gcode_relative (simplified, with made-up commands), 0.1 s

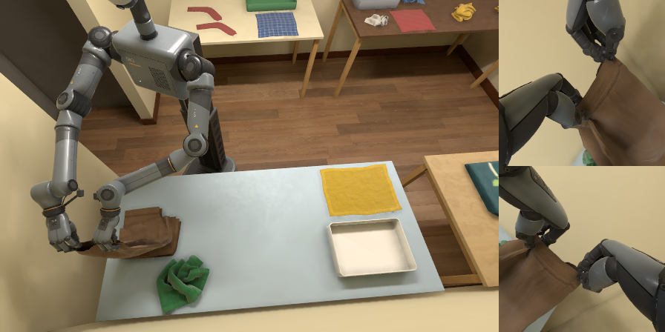R 815 24 400, 29 17 -94, 70 64 33, 0, tips 16 46 121, 24 54 124, 6 54 123, -13 50 121. L 768 130 371, 28 17 -94, -95 -8 -30, 1, tips 14 -35 124, 24 -51 125, 6 -55 127, -13 -48 121. Base. Camera 720 690 1329, -43 -18 -88, -37 93 0

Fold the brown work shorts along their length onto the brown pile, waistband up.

T1 G91 G1 X-5.9 Y-1.9 Z6.9 A-0.5 B0.8 C-0.3 S0.0
T2 G91 G1 X-4.5 Y-1.7 Z5.9 A-0.2 B1.1 C-0.4 S0.0
